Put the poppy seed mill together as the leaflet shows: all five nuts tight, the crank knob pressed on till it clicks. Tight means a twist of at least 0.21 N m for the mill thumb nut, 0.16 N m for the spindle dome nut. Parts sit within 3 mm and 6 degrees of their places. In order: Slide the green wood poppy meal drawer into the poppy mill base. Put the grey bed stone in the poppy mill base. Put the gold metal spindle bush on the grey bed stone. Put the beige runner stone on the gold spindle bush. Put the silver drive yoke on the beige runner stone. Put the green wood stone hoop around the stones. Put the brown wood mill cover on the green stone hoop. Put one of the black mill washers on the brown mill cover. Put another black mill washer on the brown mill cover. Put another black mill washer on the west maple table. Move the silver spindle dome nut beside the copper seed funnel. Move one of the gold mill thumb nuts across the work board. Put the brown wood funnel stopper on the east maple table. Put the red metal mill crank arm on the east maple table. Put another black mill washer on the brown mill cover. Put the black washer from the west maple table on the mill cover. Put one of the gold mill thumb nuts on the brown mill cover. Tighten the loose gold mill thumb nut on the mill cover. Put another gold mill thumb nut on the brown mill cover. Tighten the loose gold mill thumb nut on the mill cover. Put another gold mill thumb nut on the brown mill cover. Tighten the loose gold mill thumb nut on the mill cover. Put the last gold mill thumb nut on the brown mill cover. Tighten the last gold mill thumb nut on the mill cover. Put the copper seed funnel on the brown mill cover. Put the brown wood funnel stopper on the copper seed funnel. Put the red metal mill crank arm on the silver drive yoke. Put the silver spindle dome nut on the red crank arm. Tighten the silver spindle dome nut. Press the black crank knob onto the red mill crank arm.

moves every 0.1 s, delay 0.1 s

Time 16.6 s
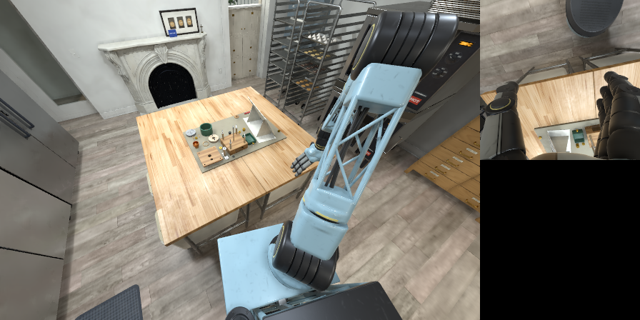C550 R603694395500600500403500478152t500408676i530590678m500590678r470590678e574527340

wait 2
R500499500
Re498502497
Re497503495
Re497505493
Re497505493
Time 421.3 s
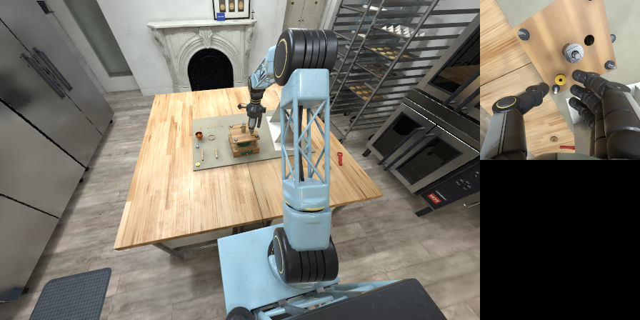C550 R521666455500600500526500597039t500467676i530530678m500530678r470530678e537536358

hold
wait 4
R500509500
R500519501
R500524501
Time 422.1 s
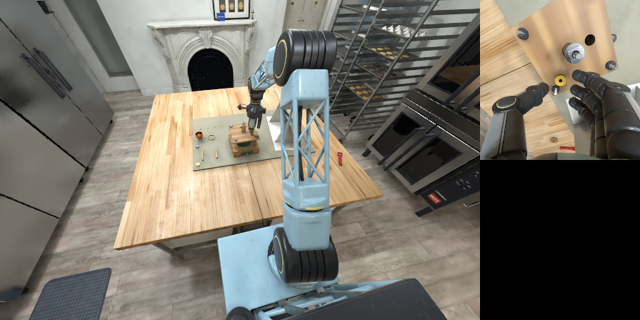C550 R521669455500600500526500597039t500467676i530530678m500530678r470530678e537537359

R500522500
R500517499
R500511500
R500505501
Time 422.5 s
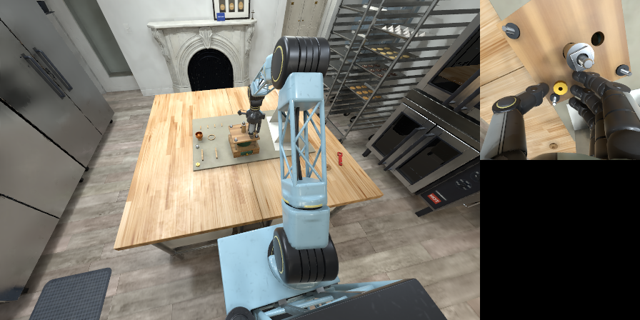C550 R521677455500600500526500597039t500467676i530530678m500530678r470530678e536541363

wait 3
Rm500501500
Rm500502501r500501501
Rr500502501
Ri500501501
hold
hold
Rt500503500i500498500m500498500r500498500
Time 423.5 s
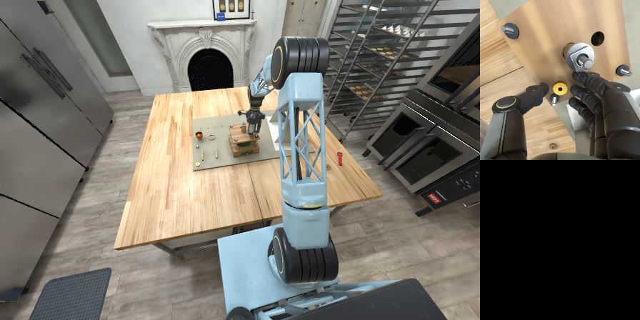C550 R521677455500600500526500597039t500467676i530530678m500530678r470530678e536541363

Rt500506500i500495500m500495500r500494500
Rt500510500r500495500
Rt500505500i500495500m500495500r500495500
Rt500505500i500495500m500495500r500495500
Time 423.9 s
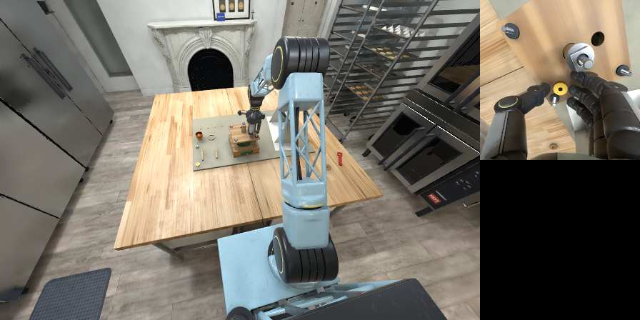C550 R521677455500600500526500597031t500471676i530526678m500526678r470525678e536541363

Rt500506500i500495500m500495500r500495500
Ri500496500
Rt500503500i500499500m500499500r500501500
R500504501t500505498i500498499m500498499r500499499
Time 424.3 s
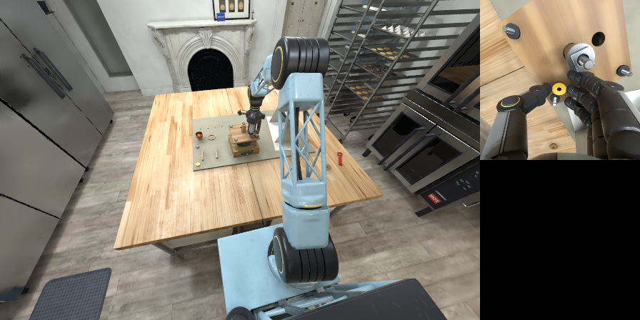C550 R521677455500600499526501597026t500473676i530521678m500522678r470521678e536541363

Rt500509497i500497499m500496499r500497499
Rt500513495i500495498m500494498r500494498
hold
Rt500510497i500497499m500494498
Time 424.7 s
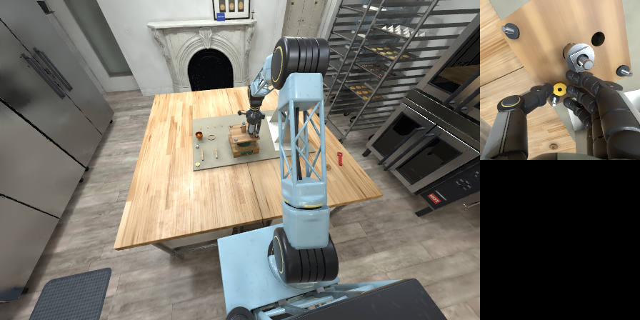C550 R521677455500600500526500597022t500476675i530517677m500521677r470517676e536541363

Rt500509498m500494499
Rt500508498r500499500
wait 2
R500497501
R500489501
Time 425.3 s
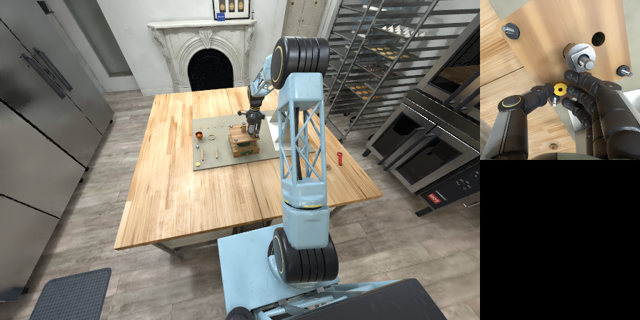C550 R521677455500600500526500597022t500477675i530516676m500522678r470515676e536541363

R500477501t500508498i500499500m500489497r500499500
R500466499500499500500t500507498
R501457499500493500500t500506498
R501454499500484500500t500505498m500490497
